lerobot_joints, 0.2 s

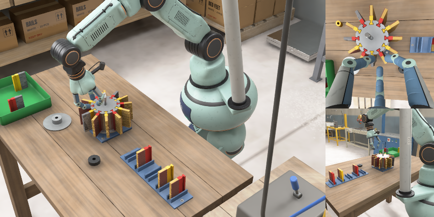R joints -24 29 76 -8 85 -56, 441 179 174, -27 -20 -94, 9 97 -23, 26, tips 0 -21 146, 19 11 146, -18 10 146. Torso joints 203. Base. Camera 528 1509 1120, -20 -78 -60, -97 25 0
{"j1.pos": -24.2, "j2.pos": 28.8, "j3.pos": 75.9, "j4.pos": -8.1, "j5.pos": 85.2, "j6.pos": -56.3, "grip.pos": 19, "thumb_x.pos": 0.0, "thumb_y.pos": -20.9, "thumb_z.pos": 146.2, "index_x.pos": 18.9, "index_y.pos": 10.7, "index_z.pos": 146.4, "middle_x.pos": -18.0, "middle_y.pos": 10.5, "middle_z.pos": 146.4, "t1.pos": 203.2, "forward.pos": 0.0, "left.pos": 0.0, "turn_left.pos": 0.0}

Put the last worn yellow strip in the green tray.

{"j1.pos": -18.8, "j2.pos": 33.0, "j3.pos": 69.0, "j4.pos": -2.7, "j5.pos": 89.6, "j6.pos": -43.1, "grip.pos": 19, "thumb_x.pos": 0.0, "thumb_y.pos": -21.8, "thumb_z.pos": 146.1, "index_x.pos": 18.9, "index_y.pos": 11.2, "index_z.pos": 146.9, "middle_x.pos": -18.2, "middle_y.pos": 10.8, "middle_z.pos": 146.5, "t1.pos": 203.2, "forward.pos": -0.1, "left.pos": 0.1, "turn_left.pos": 0.0}
